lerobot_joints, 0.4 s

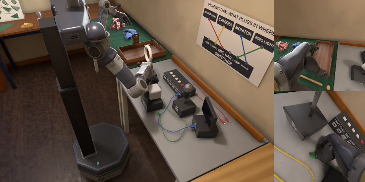R joints 37 42 -98 78 32 -55 38, 458 -66 27, -25 -1 -97, 92 31 -24, 19, tips 15 30 124, 24 64 126, 6 64 125, -10 40 66, -22 39 59. L joints 34 30 0 124 21 -112 25, 441 331 361, 24 -35 -91, -82 -57 0, 96, tips 15 12 123, 21 -106 124, 4 -106 125, -13 -107 122, -28 -104 102. Torso joints 732. Base. Camera -93 -1088 1011, 30 68 -67, 91 -41 -1
{"right_j1.pos": 37.4, "right_j2.pos": 42.2, "right_j3.pos": -97.7, "right_j4.pos": 78.2, "right_j5.pos": 32.0, "right_j6.pos": -55.0, "right_j7.pos": 38.3, "right_grip.pos": 20, "right_thumb_x.pos": 14.6, "right_thumb_y.pos": 29.8, "right_thumb_z.pos": 124.1, "right_index_x.pos": 23.6, "right_index_y.pos": 63.9, "right_index_z.pos": 125.5, "right_middle_x.pos": 6.1, "right_middle_y.pos": 64.1, "right_middle_z.pos": 125.2, "right_ring_x.pos": -9.8, "right_ring_y.pos": 40.3, "right_ring_z.pos": 66.0, "right_little_x.pos": -21.6, "right_little_y.pos": 39.3, "right_little_z.pos": 59.3, "left_j1.pos": 34.0, "left_j2.pos": 30.5, "left_j3.pos": -0.2, "left_j4.pos": 123.6, "left_j5.pos": 20.8, "left_j6.pos": -112.3, "left_j7.pos": 24.8, "left_grip.pos": 100, "left_thumb_x.pos": 15.0, "left_thumb_y.pos": 12.0, "left_thumb_z.pos": 123.1, "left_index_x.pos": 21.1, "left_index_y.pos": -105.7, "left_index_z.pos": 124.2, "left_middle_x.pos": 4.0, "left_middle_y.pos": -106.2, "left_middle_z.pos": 125.3, "left_ring_x.pos": -12.5, "left_ring_y.pos": -106.9, "left_ring_z.pos": 121.5, "left_little_x.pos": -28.1, "left_little_y.pos": -104.4, "left_little_z.pos": 102.2, "t1.pos": 732.3, "forward.pos": 0.0, "left.pos": 0.0, "turn_left.pos": 0.0}

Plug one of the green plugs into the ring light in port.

{"right_j1.pos": 40.2, "right_j2.pos": 40.8, "right_j3.pos": -99.7, "right_j4.pos": 80.2, "right_j5.pos": 29.5, "right_j6.pos": -54.8, "right_j7.pos": 39.0, "right_grip.pos": 20, "right_thumb_x.pos": 14.6, "right_thumb_y.pos": 29.8, "right_thumb_z.pos": 124.2, "right_index_x.pos": 23.6, "right_index_y.pos": 63.9, "right_index_z.pos": 125.5, "right_middle_x.pos": 5.9, "right_middle_y.pos": 64.3, "right_middle_z.pos": 125.2, "right_ring_x.pos": -9.9, "right_ring_y.pos": 40.3, "right_ring_z.pos": 65.2, "right_little_x.pos": -21.2, "right_little_y.pos": 39.1, "right_little_z.pos": 58.8, "left_j1.pos": 34.0, "left_j2.pos": 30.5, "left_j3.pos": -0.2, "left_j4.pos": 123.6, "left_j5.pos": 20.8, "left_j6.pos": -112.3, "left_j7.pos": 24.8, "left_grip.pos": 100, "left_thumb_x.pos": 15.0, "left_thumb_y.pos": 11.9, "left_thumb_z.pos": 123.1, "left_index_x.pos": 21.1, "left_index_y.pos": -105.6, "left_index_z.pos": 124.2, "left_middle_x.pos": 4.0, "left_middle_y.pos": -106.2, "left_middle_z.pos": 125.3, "left_ring_x.pos": -12.6, "left_ring_y.pos": -106.9, "left_ring_z.pos": 121.5, "left_little_x.pos": -28.1, "left_little_y.pos": -104.4, "left_little_z.pos": 102.2, "t1.pos": 732.3, "forward.pos": 0.1, "left.pos": -0.1, "turn_left.pos": 0.0}
